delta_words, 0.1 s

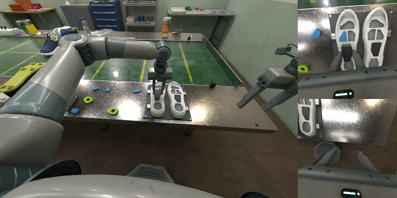R 441 341 249, 0 100 0, 99 0 -14, 88. L 57 459 447, 0 100 0, 100 0 2, 41. Base. Head 8 49. Camera 547, 0 76 65, 100 0 0

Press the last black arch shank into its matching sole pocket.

R right 0 tipaway 0 L left 1 down 4 close 11 B500500500 E500500
